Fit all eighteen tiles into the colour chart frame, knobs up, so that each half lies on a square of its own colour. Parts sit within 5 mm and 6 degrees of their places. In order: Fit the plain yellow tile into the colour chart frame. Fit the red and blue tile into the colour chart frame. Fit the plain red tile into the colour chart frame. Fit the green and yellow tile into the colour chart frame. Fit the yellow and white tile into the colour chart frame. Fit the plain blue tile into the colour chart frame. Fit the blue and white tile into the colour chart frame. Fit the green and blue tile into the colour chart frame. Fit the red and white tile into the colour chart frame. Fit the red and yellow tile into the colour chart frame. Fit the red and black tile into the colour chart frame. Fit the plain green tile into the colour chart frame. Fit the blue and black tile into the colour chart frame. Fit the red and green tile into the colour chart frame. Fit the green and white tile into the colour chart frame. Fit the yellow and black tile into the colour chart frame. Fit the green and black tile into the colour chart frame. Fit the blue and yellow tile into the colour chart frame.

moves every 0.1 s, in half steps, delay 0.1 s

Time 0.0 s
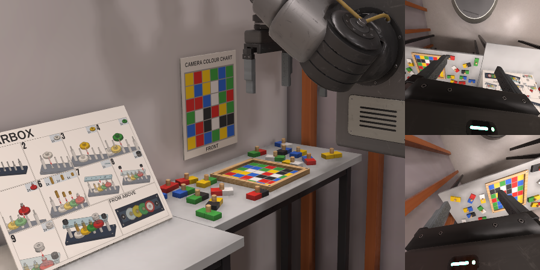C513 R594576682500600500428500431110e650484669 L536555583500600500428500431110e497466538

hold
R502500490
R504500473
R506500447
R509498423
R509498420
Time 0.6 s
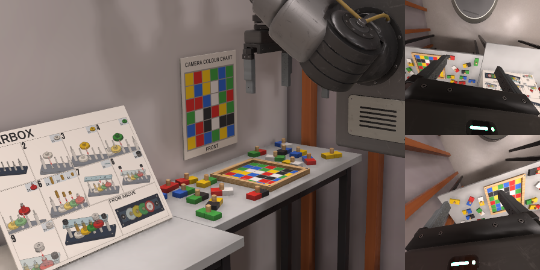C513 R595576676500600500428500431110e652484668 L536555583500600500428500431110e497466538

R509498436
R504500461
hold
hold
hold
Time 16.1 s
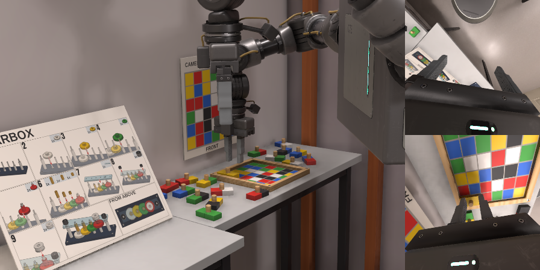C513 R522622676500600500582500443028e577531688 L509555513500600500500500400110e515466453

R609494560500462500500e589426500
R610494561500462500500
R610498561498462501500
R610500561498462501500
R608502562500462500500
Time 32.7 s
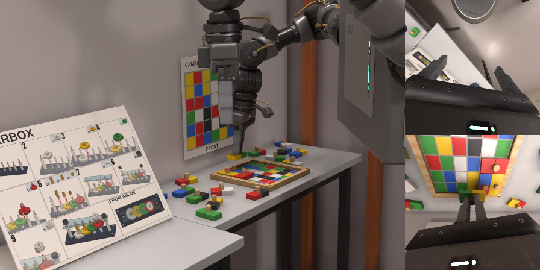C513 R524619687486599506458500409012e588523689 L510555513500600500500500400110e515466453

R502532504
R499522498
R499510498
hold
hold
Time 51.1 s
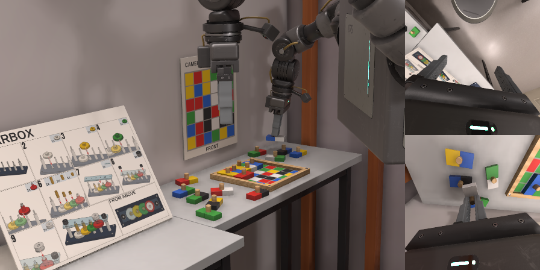C513 R555617730485599505475501403012e604519687 L510555513500600500500500400110e515466453

R449502362497412499500
R449504362497412499500
R452506363497414499500
R455506377498422501500
R459508390498430501500
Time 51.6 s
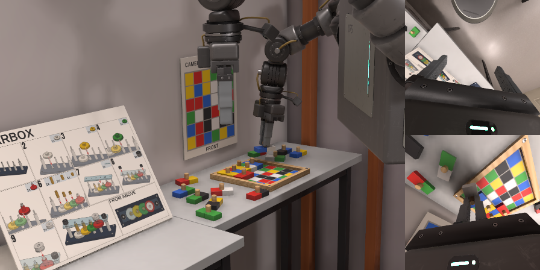C513 R543617697486599493545500411012e604517687 L510555513500600500500500400110e515466453

R472508418500446500500
R480510445500464500500
R491522471500482500500
R496534488
R501530497
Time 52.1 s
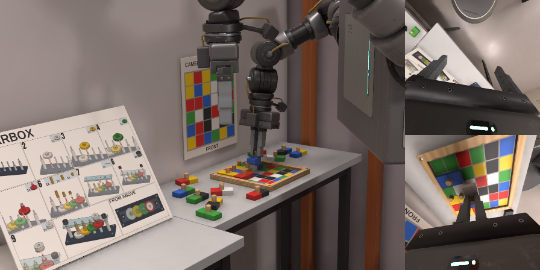C513 R537620679490599488577500436012e596520688 L509555513500600500500500400110e515466453

R500516500
hold
hold
hold
R497512499
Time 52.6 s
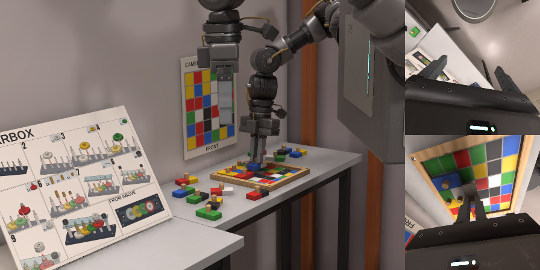C513 R537624679490599488577500436012e595521689 L510555513500600500500500400110e515466453

R493526499
R493528499
R495518498500498500510
R500506500500500500508
hold
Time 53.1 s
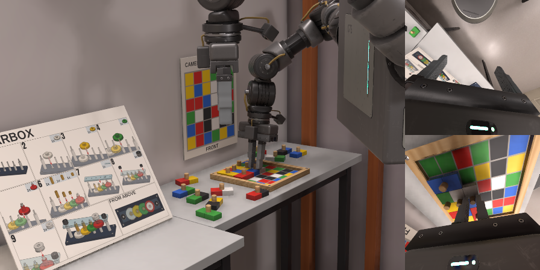C513 R535629679490599488577500436022e592523689 L509555513500600500500500400110e515466453

hold
R500496500
R499480498
R496462497500500500508
R487460489500506500500
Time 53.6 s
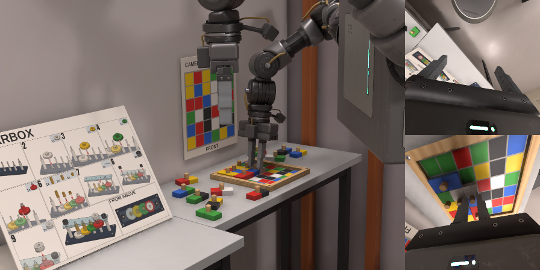C513 R536627679490599488577500436020e592522689 L509555513500600500500500400110e515466453

R472472477502512499500
R447486460503522496500
R426494447504532495500
R409496435505540493500
R400496427505544493500
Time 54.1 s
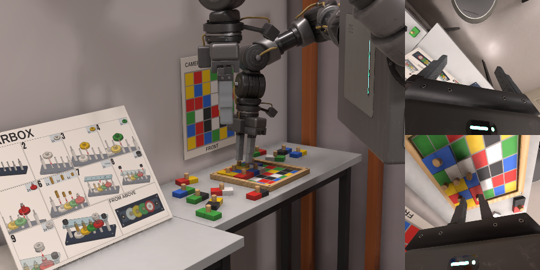C513 R525621671490599492565500424028e587525689 L510555513500600500500500400110e515466453

R395496422505546493500
R396498420504546491500e363542469
R397502421504546491500e357528456
R398504423504546491500e358510447
R405508428502544492500e369498441
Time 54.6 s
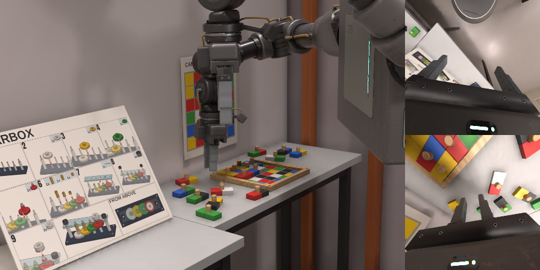C513 R498621651496600498529500404028e550536681 L509555513500600500500500400110e515466453

R419510437501538493500e387484442
R440510455502528495500e421480454
R459508470501518497500e448488466
R480506484502510499500
R493504495500504500500
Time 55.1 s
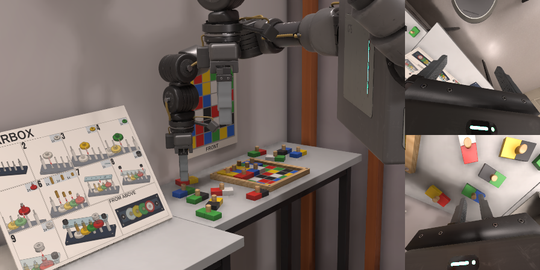C513 R484624641500600500507500400028e533533671 L509555513500600500500500400110e515466453

R500502500
hold
hold
hold
R500520500
R501538502
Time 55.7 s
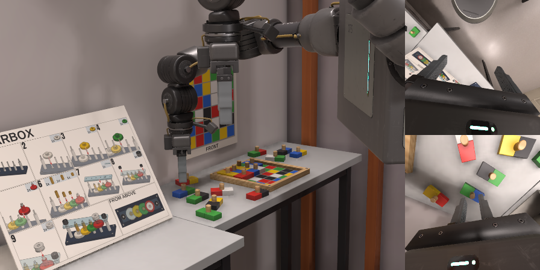C513 R484624640500600500507500400028e531533670 L510555513500600500500500400110e515466453

R503538501
R500522500500500500472
hold
hold
hold
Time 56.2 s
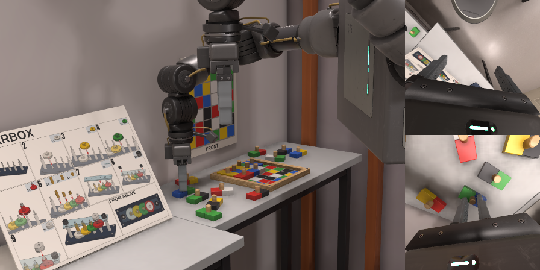C513 R484630640500600500507500400014e531537669 L509555513500600500500500400110e515466453

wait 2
R500496500
R500474500
R503450501500498500500
R514438504500488500500e512458514
R530446509500474500500e522454520
